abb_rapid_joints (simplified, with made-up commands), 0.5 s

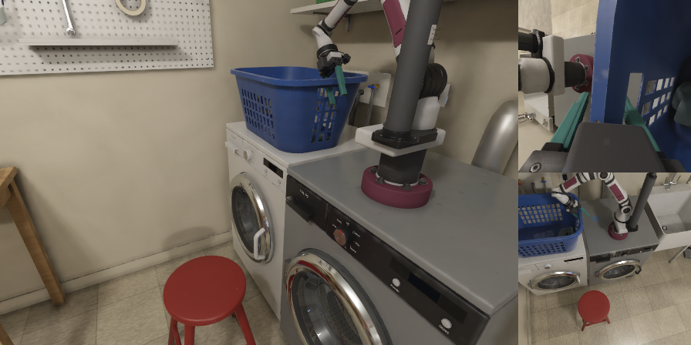R joints 6 29 94 -35 116 -131, 273 -12 1067, -60 13 -79, 79 -4 -61, 50. Camera -406 625 1219, 80 -41 -43, -46 -89 0
MoveAbsJ [6.0,29.1,94.4,-34.6,115.7,-130.8], v10, fine, tool0;
g_MoveTo 50.4;

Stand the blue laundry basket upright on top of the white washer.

MoveAbsJ [5.9,33.7,89.0,-40.8,126.3,-136.1], v50, fine, tool0;
g_MoveTo 57.6;
